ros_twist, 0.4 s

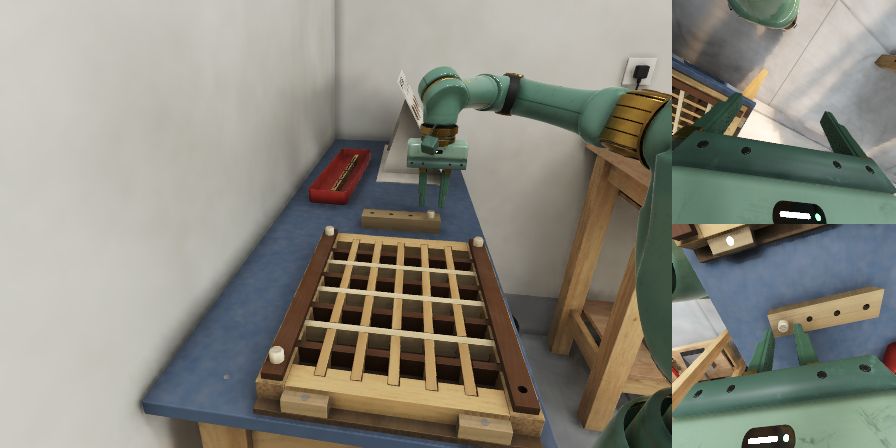R 413 -383 55, 0 0 -100, 94 -34 0, 28. L 356 206 221, 0 0 -100, 0 100 0, 110. Base. Camera 742 350 361, -16 -89 -42, -98 18 0

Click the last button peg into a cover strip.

right_twist: {linear: {x: -0.003, y: -0.001, z: -0.050}, angular: {x: 0.00, y: 0.00, z: 0.00}}
right_gripper: {position: 0.028}
left_twist: {linear: {x: 0.000, y: 0.000, z: 0.000}, angular: {x: 0.00, y: 0.00, z: 0.00}}
left_gripper: {position: 0.110}
cmd_vel: {linear: {x: 0.000, y: 0.000}, angular: {z: 0.000}}
